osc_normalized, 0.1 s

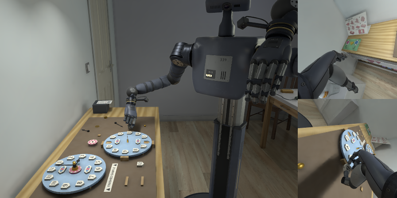R 241 -476 51, 25 -16 -96, 55 84 0, 13, tips 18 27 106, 18 66 108, 7 44 64, -10 41 58, -21 40 52. L 475 268 456, 0 0 -100, -100 0 0, 96, tips 15 12 123, 21 -106 124, 4 -106 125, -12 -107 122, -28 -104 102. Base. Camera 1042 403 607, -71 -64 -30, -66 75 -2

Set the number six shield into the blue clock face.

[0.039, 0.130, 0.029, -0.002, 0.001, -0.049, 1.00, 0.000, 0.000, 0.000, 0.000, 0.000, 0.000, 0.000, 0.000, 0.000, 0.000, 0.000, 0.000, 0.000, 0.000, 0.000, 0.000, 0.000, 0.000, 0.000, 0.000, 0.000, -1.00, 0.000, 0.000, 0.000, 0.000, 0.000, 0.000, 0.000, 0.000, 0.000, 0.000, 0.000, 0.000, 0.000, 0.000, 0.000, 0.000, 0.000, 0.000]
